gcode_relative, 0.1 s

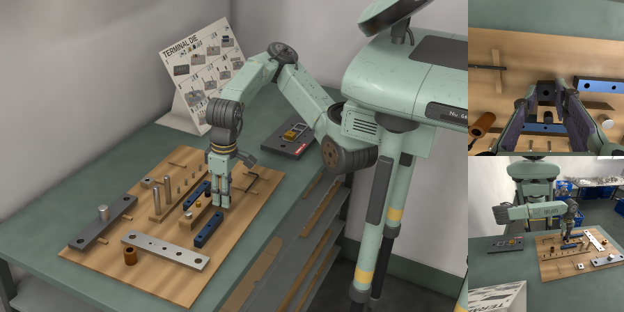R 486 185 894, 0 0 -100, -15 99 0, 30. Base. Camera -77 1091 1707, 43 -72 -54, -86 -51 1

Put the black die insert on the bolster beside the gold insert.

G91 G1 X-0.5 Y-17.1 Z7.7 A0.2 B-0.4 C-3.6 S17.7
